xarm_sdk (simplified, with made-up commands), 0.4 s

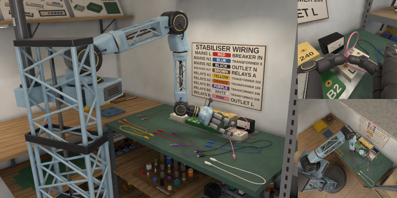R 598 -521 921, 29 -90 -31, -95 -31 2, 3, tips 0 -16 159, 30 104 173, 0 11 161, -30 95 176. Camera -857 -791 1505, 85 45 -29, 45 -89 -5
arm.set_servo_cartesian([598.2, -521.5, 920.6, 177.2, -71.8, -69.0])
arm.set_gripper_position(18)
arm.move_thumb(0.0, -16.0, 159.1)
arm.move_index(30.3, 104.0, 172.8)
arm.move_middle(0.0, 10.5, 160.9)
arm.move_ring(-30.3, 95.3, 175.8)

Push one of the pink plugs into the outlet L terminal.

arm.set_servo_cartesian([601.6, -515.3, 922.8, 176.8, -71.7, -68.7])
arm.set_gripper_position(0)
arm.move_thumb(0.0, -7.0, 153.1)
arm.move_index(30.3, 106.0, 171.8)
arm.move_middle(0.0, -2.5, 152.9)
arm.move_ring(-30.3, 94.0, 176.7)
